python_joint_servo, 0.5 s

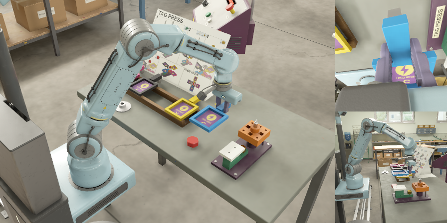R joints 36 25 11 97 -24 69 -42, 503 -232 137, 0 1 -100, 0 -100 -1, 23. Torso joints 454. Base. Camera -394 -836 952, 56 55 -62, 70 -72 0
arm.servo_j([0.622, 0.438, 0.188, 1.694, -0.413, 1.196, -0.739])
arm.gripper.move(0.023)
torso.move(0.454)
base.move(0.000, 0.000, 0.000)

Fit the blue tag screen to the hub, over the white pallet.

arm.servo_j([0.782, 0.525, 0.145, 1.507, -0.445, 1.318, -0.994])
arm.gripper.move(0.014)
